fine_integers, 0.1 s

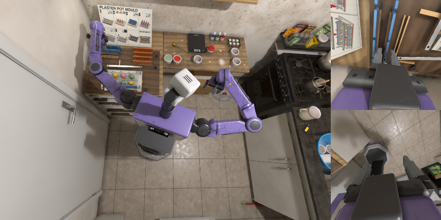R 380 -247 229, 0 0 -100, 0 -100 0, 94. L 482 670 88, 0 0 -100, -94 -33 0, 24. Base. Camera -179 2 1193, 29 1 -96, 34 -93 10
38013,-24686,22908,31406,-54,54,9400,48192,66958,8770,25578,-18170,41,2404,0,0,0

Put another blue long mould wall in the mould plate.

38038,-24673,22900,31405,-53,47,9400,48145,67039,8451,25673,-18153,29,2404,0,0,-3
